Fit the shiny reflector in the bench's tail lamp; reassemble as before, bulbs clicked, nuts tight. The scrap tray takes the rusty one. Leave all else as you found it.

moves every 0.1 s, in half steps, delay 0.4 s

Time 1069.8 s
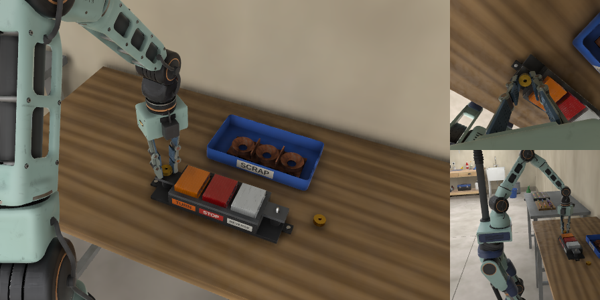C543 R472680429500600500595500531026e442550374

R498504499498548499500
hold
hold
R498504499500500500512
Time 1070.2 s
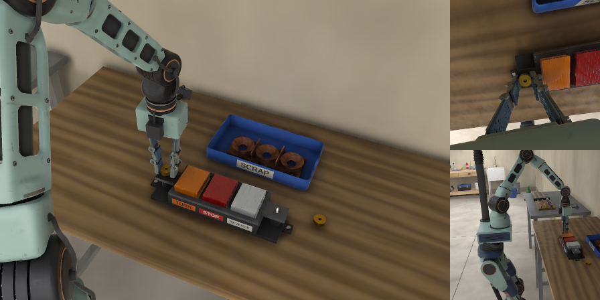C543 R472680430500600501590501457026e434552377

hold
hold
hold
R500500500498492499500
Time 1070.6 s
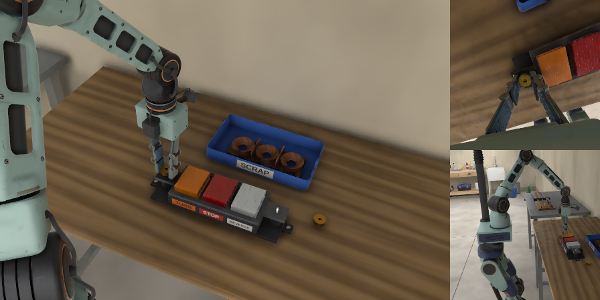C543 R471680430500600500587500450026e432553377

R500500500498452499500
R500502500500406500500
R502500499502384501500
R500500500499380502500
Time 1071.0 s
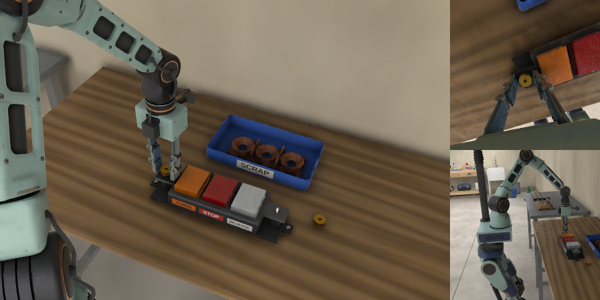C543 R471681429500600500588500452038e432553377

R500498500499382502500
R500500500500380500500
R500500500502380501500
R498500499499380502500
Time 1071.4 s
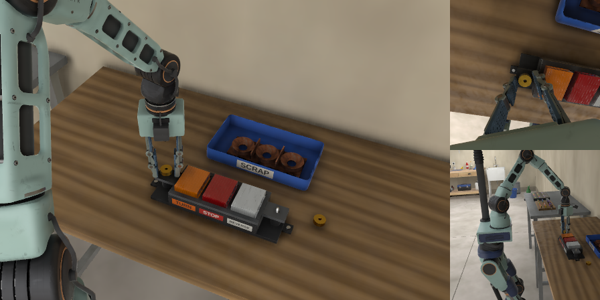C543 R471681429500600500596500527038e439551375

R500500500499380502500
R500500500502380501500
R500500500502382501500
R500498500500380500500
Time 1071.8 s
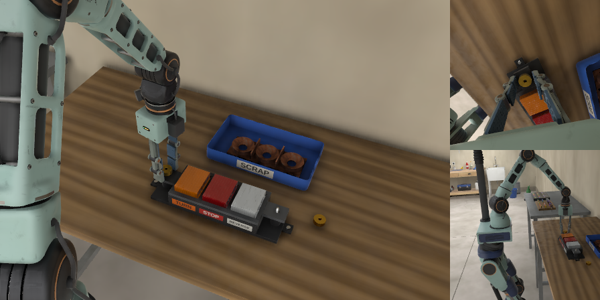C543 R472681429500600500548500587038e445549373

R500500500500382500500
R500500500500380500500
R500500500500380500500
R500500500500380500500
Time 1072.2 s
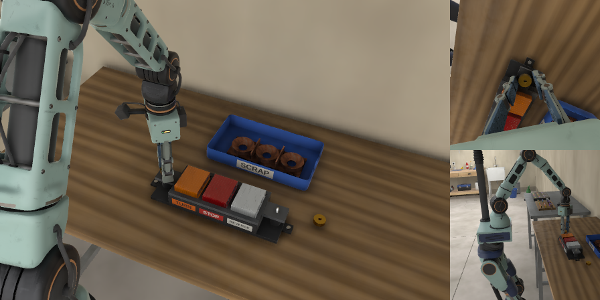C543 R472681429500600500452500588038e454548371

R500500500501382502500
R500500500501382502500
R502500501500382500500
R500500500501382498500
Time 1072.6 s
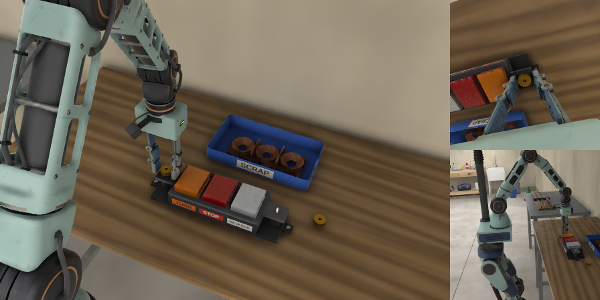C543 R472681429501600500404500528038e460549369

R500500500502380501500
R501498498502380501500
R500498500502380501500
R498500499502380501500
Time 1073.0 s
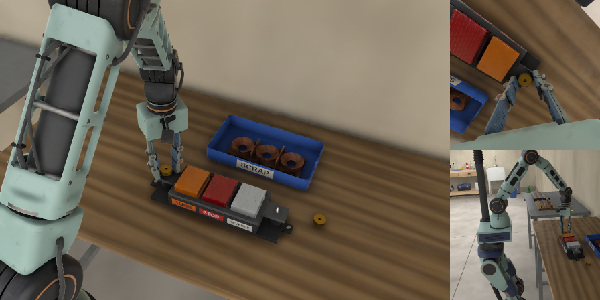C543 R472681429500600500424500435038e469550367

R500500500502382501500
R502500501502380499500
R500500500502382499500
R500500500501382498500
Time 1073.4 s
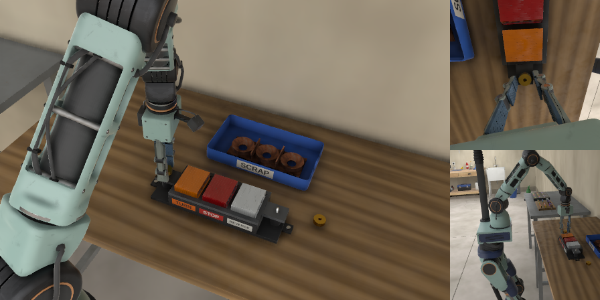C543 R472681429500600500493500400038e475551365

R501500498500396500500
R500500500502418501500
R500500500502454501500
hold
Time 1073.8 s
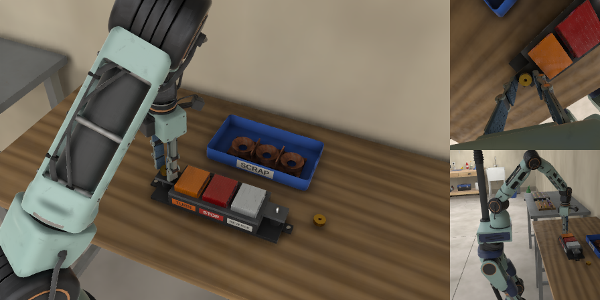C543 R472681429500600500573500431038e484554362

hold
hold
R500498500500500500462
hold
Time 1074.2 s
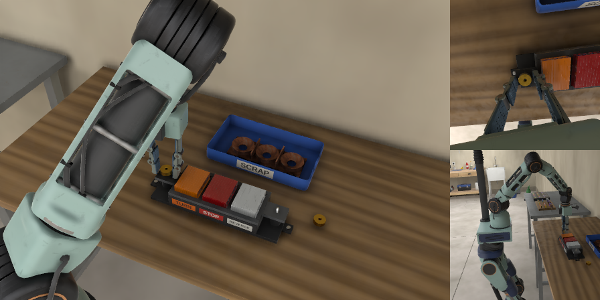C543 R472681429500600500597500475038e490558361

R500500500
hold
hold
hold
R500500500500528500500
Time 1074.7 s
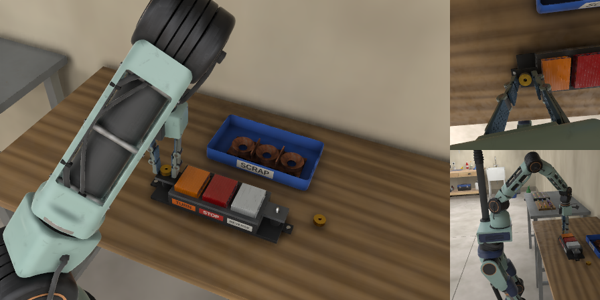C543 R472681429500600500597500475029e490558361

R500502500498574499500
R500502500498606501500
R500502500498618501500
R498502499498622499500
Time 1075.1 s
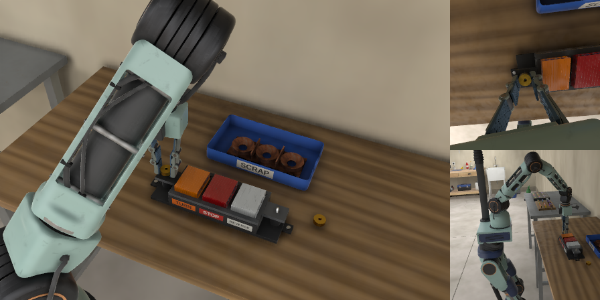C543 R472681429500600500596500472026e489557361

R498502499498620499500
R498502499498618501500
R498502499498618501500
R498502499496618501500
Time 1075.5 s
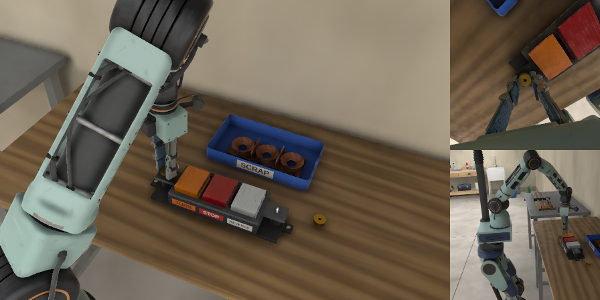C543 R472681429500600500548500412026e480553363

R498502499496618501500
R498502499496618501500
R498502499498620501500
R498502499498620501500
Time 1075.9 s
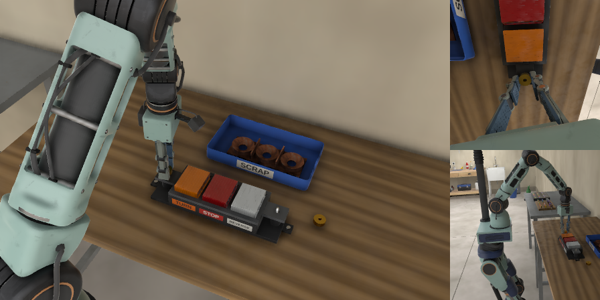C543 R472680429500600501462501408026e472550365

R498502499498618501500
R498502499498618501500
R498502499498618501500
R500502500498620501500
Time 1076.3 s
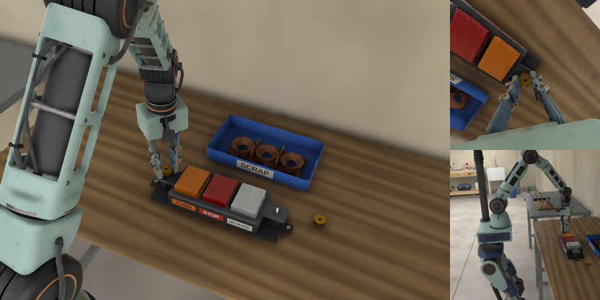C543 R472680429500600501404501472026e464548367

R500502500499620502500
R498502499500622500500
R498502499500620500500
R500502500500618500500
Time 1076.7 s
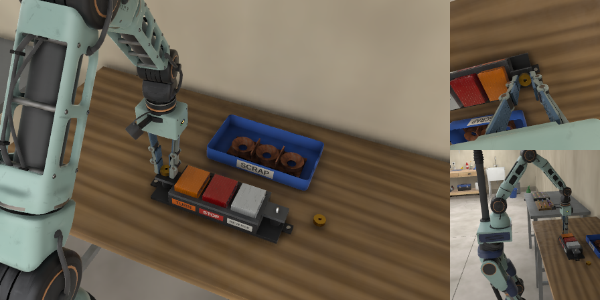C543 R472680429500600500412500547026e458548369

R500502500498620499500
R500502500498620499500e472506511
R500502500498620499500
R500502500498620499500
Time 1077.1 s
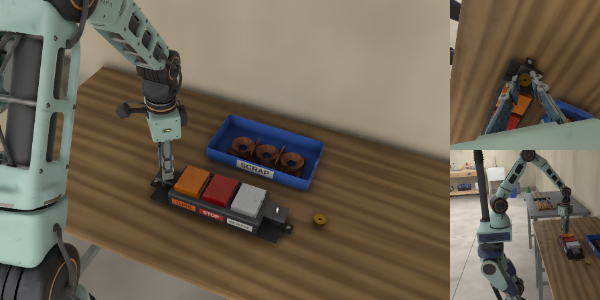C543 R472680429500600500493500600026e449549372

R500502500498618499500
R500502500498620499500
R500502500499620498500
R500502500499612498500
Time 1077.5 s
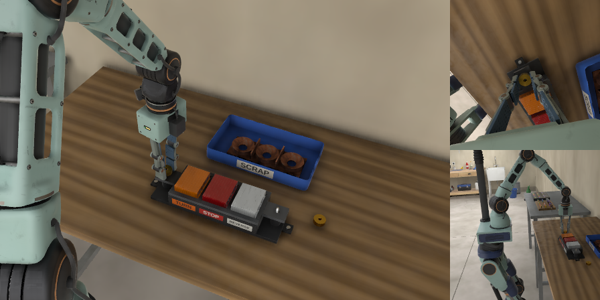C543 R472680429500600500573500568026e442550374

R500502500501596498500
R500502500501564498500e463514512
R500502500500530500500
hold
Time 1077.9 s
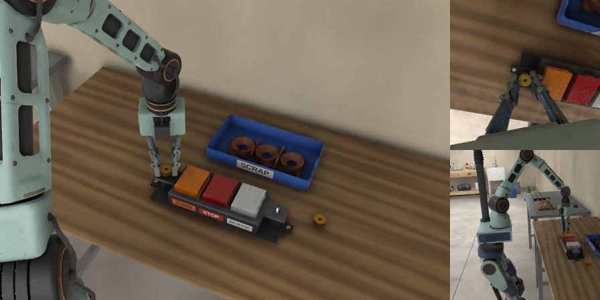C543 R471680429500600500599500487026e434552377

hold
R500500500498500499512
hold
R500500500
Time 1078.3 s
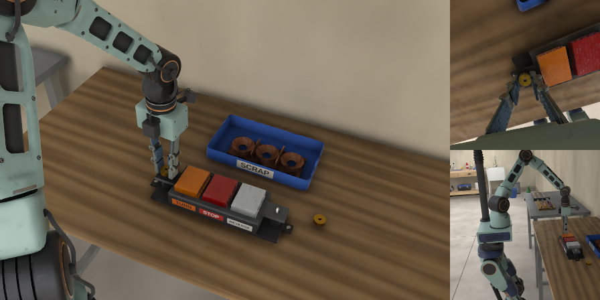C543 R471680429500600501586501450026e430554378

hold
R500500500500490500500
R500500500500450500500
R500500500500406500500
